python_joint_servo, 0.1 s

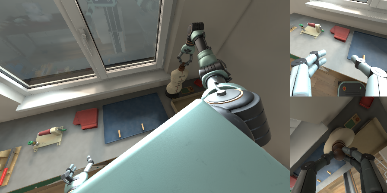R joints 39 55 57 40 -107 121, 471 -664 410, -2 -1 -100, -86 -52 3, 18, tips 0 -18 145, 12 17 146, -12 18 146. L joints -57 6 137 0 -29 95, 303 240 272, 77 -3 -63, -3 -100 1, 63, tips 0 41 145, 12 -39 146, -12 -40 146. Torso joints 916. Base. Head -35 56. Camera 109 -42 905, 46 -32 -83, -57 -82 0
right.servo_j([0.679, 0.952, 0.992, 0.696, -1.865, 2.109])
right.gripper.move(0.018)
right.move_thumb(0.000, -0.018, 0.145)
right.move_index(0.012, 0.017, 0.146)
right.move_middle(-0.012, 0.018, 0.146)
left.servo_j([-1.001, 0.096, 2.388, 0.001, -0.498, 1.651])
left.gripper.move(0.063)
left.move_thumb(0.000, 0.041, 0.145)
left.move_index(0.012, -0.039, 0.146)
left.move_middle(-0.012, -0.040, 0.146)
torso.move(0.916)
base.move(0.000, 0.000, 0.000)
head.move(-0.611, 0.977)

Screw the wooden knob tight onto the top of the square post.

right.servo_j([0.699, 0.946, 0.960, 0.686, -1.866, 2.588])
right.gripper.move(0.004)
right.move_thumb(0.000, 0.011, 0.130)
right.move_index(0.012, -0.006, 0.136)
right.move_middle(-0.012, -0.007, 0.135)
left.servo_j([-1.001, 0.095, 2.388, 0.002, -0.499, 1.649])
left.move_index(0.012, -0.040, 0.146)
